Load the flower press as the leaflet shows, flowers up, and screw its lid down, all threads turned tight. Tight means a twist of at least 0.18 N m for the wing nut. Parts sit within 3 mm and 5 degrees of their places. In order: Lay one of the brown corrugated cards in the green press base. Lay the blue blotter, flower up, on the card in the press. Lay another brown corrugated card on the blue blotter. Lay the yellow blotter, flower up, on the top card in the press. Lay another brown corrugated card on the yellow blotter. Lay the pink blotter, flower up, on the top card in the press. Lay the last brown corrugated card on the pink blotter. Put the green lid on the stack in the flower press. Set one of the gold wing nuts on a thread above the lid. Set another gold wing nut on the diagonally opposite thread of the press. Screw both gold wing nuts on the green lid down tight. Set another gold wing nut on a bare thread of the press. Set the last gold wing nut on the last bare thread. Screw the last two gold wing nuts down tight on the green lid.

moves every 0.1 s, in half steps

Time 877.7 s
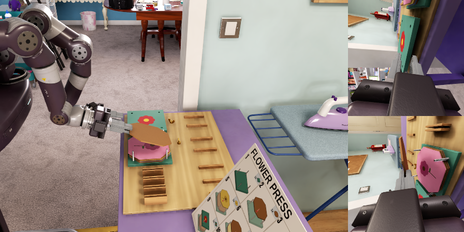C533 R468652462594533511469593481003e401566441 L451676513597522513478597497024e417599511

R490506557535508513500
R495502534523504510500
R497500512
hold
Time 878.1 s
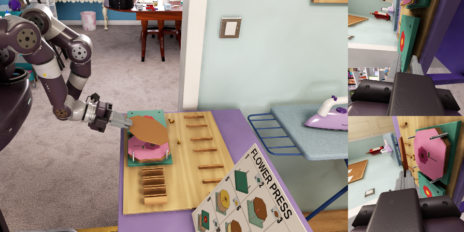C533 R467653468592538513463593495003e399566444 L451676513597522513478597497024e417599510

hold
hold
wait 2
R500498496 L500498496
hold
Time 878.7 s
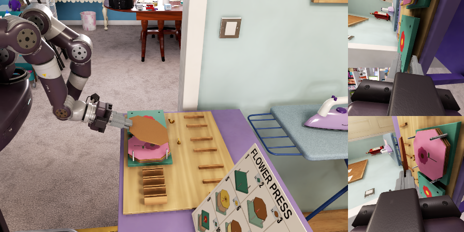C533 R467653468592538513463593495003e399566443 L451676513597522513478597497024e417599510

R498498496
hold
hold
R500508498
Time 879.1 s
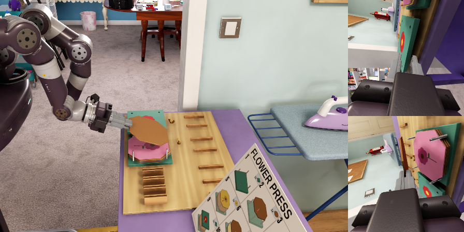C533 R467653468592538513463593495003e399566443 L451676513597522513478597497024e417599510

R500518498
R502528500500502500500
R502532500
R500532500
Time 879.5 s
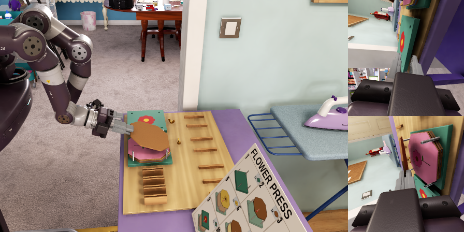C533 R468660468592538512463593495003e401571445 L451676513597522513478597497024e417599510

R498528498
R494528498
R490530497
R490532497
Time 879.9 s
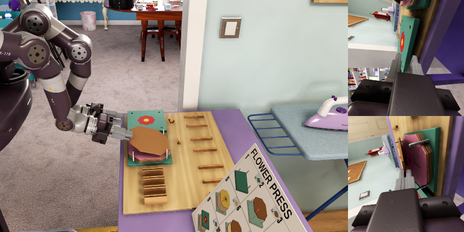C533 R467666468592537512464593495003e401578447 L451676513597522513478597497024e417599510

R492530497
R494524498
R496518498500500502510 L500498498
R498508498500500502508 L504500498
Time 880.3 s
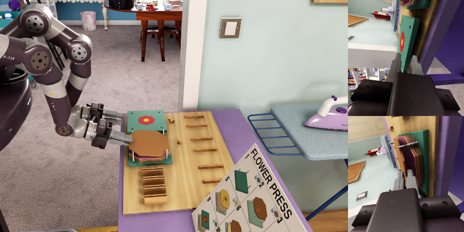C533 R466672468592537512463593495014e402583449 L451676513597522513478597497024e417599510

R498502498 L512504497
R496500496 L518508497
R490500497 L520508497
R484500497 L520504497
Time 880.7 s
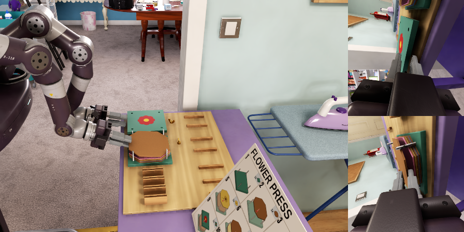C533 R465672467592538512463593495012e401583449 L455678512597522513478597497024e418600509

R482502495 L516500499
R484504497 L514498501
R488506499 L510498501500500500476
R496508498 L506498500
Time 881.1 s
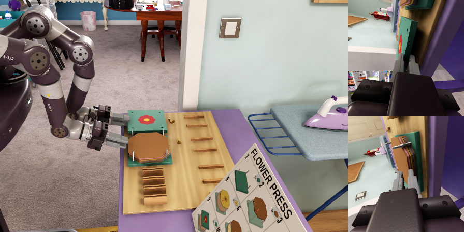C533 R462673467592538512463593495012e400584450 L458678513597522513478597497013e419599508

R500510498
hold
hold
hold
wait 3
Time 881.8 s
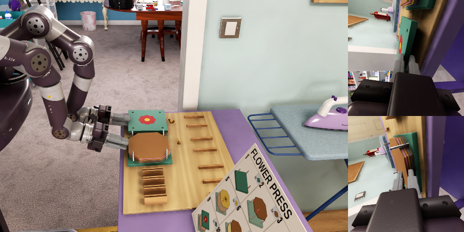C533 R462674467592538512463593495012e400585450 L459678513597522513478598497013e419599508

R495486480502500496500
R491470461501500490500 L498498498
R488454441501498486500
R485444429499496484503
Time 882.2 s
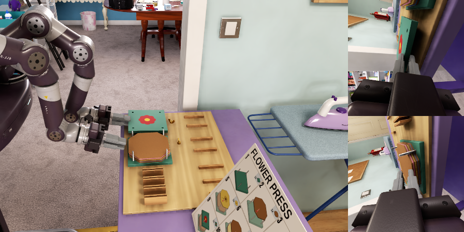C533 R461669460594532513468595495012e400582446 L459678513597522513478598497013e419599508

R485452435492490497500
R486466447485482513500 L498496498
R487476457478478524500 L498490498500500498500
R487480463474474528500 L498478498502500494500
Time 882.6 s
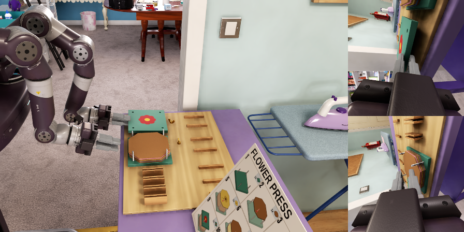C533 R458661448589540520463591482015e403569434 L459678513597522513479598497013e419599508

R485482465472474530500 L498456494503500488500
R485484463470474530500 L499440486503500482500
R485484463470476530500 L503440464503500480500
R485486461470478532500 L506454441501500484500
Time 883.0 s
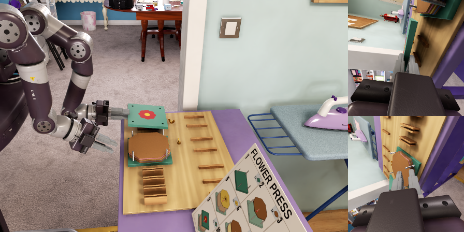C533 R455657441573563525451575456015e403552422 L459667509598511514489599499012e419595503

R485486461470478534500 L508472419501502490500
R485486461471480536500e490466479 L511488405502502494500e480496385
R483488459471484538500 L511498401
R481488459471484538500 L509498401500502496500
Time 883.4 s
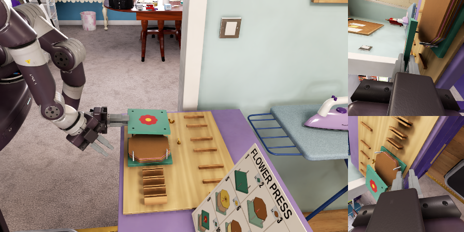C533 R452655433550584518442549434015e400541414 L462664490599507514493600500012e416593478

R479490461473486540500 L507498403
R481492461475486544500 L507498407500502496500
R481494461479482546500 L507500427
R483496461483482543500 L504498452
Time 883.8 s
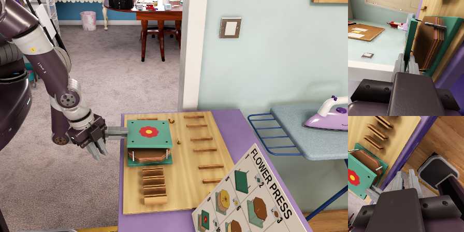C533 R448653424521598506441518421015e402537412 L464664472599505514495600500012e410593461

R486496469487484537500 L500498476
R488496479490490527500 L498498494
R491496491495494514500 L498496502500500496500
R496498498 L498496502
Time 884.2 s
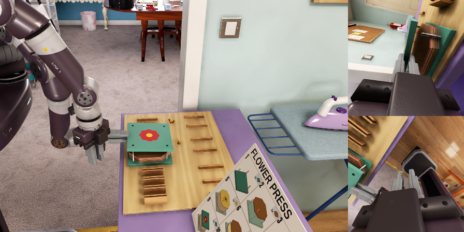C533 R446653419500600500446500416015e407538411 L464664468599504513496600500012e408594458

hold
hold
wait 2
R498498502 L498498502
R498498504 L498498504
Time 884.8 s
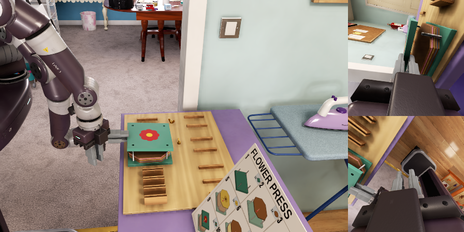C533 R446653419500600500446500416015e407538411 L464665468599504513496600500012e408594458

hold
hold
hold
L496500498502500496500
L496506498502498494500
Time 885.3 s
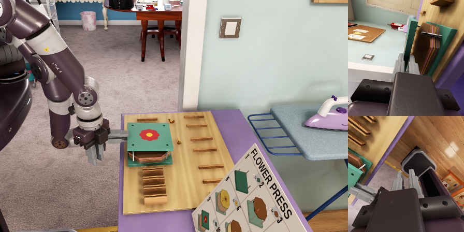C533 R446653420500600500446500416015e407538411 L464665469599503513497600500012e408595459

L496512500502498494500
L496514500
L498514500
L498512500500500500500
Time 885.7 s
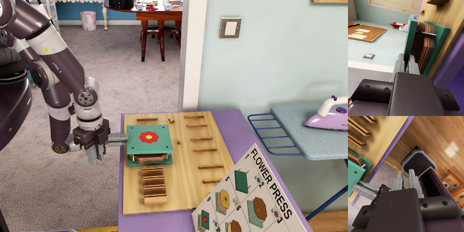C533 R446653420500600500446500416015e407538411 L464668468599501514499600501012e408599458

L498512500500500502500
L498510500498500504510
L498504500498500504504
hold
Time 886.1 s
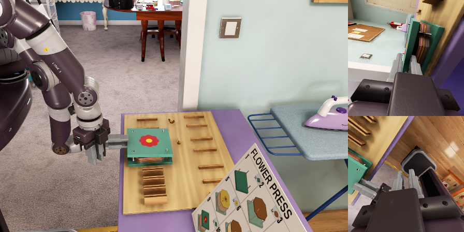C533 R446653420500600500446500416015e407538411 L464671468599504514496600500016e408600458

hold
hold
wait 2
L494498500
L490498501
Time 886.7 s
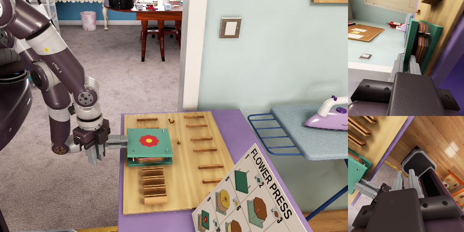C533 R446653420500600500446500416015e407538411 L463671468599504514496600500016e408600458

L486502501
L484502499
L478498500
L474490504
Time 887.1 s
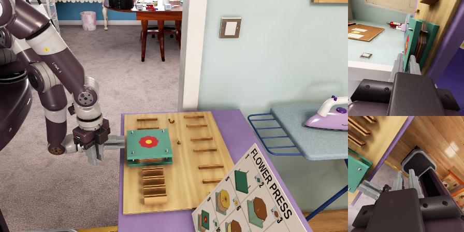C533 R446653420500600500446500416015e407538411 L459671468599504514496600500016e406600456

L475474520498502506500
L481460541497502514500
L487460563494502527500
L491464573491502535500
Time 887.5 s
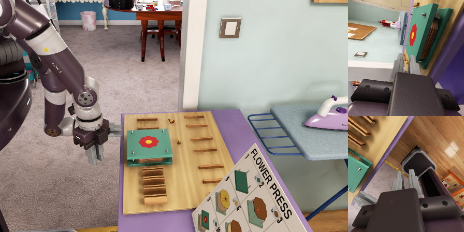C533 R446653420500600500446500416015e407538411 L456663478597520512481598497016e408588462

L493470563483504537500
L493476541475506538500
L492478529471504540500
L492480523473500542500
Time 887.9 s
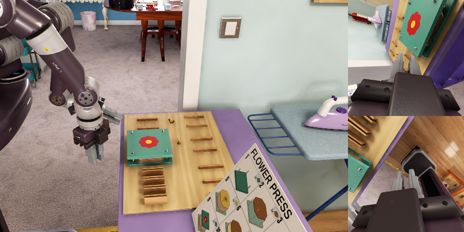C533 R446653420500600500446500416015e407538411 L454659486587548503453586480016e410565481

L491482519475498542500
L491484519475494544500
L493486521477488544500
L494486523481482543500
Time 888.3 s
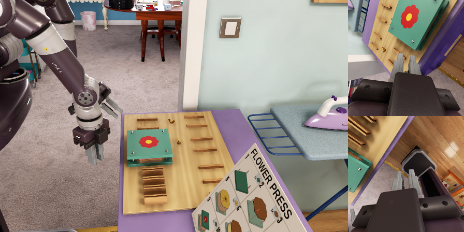C533 R446653420500600500446500416015e407538411 L452656491568573497431562463016e405546492

L494488523483478543500
L491488521485474543500
L493490521489470541500
L493492521489468539500
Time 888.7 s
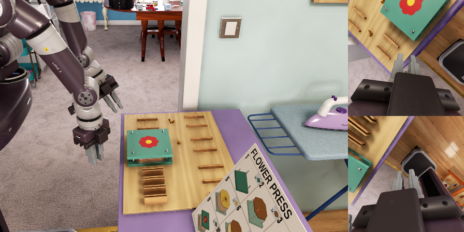C533 R446653420500600500446500416015e407538411 L451654495543590499426535443016e400537495

L494494523491468539500
L494494523493468539500
L493496521493466539500
L493498521495464538500
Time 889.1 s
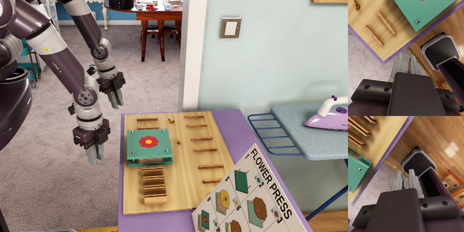C533 R446653420500600500446500416015e407538411 L450653500515599501436510423016e403536498

L493498517496470530500
L493498511498480522500
L494500504499490512500
hold
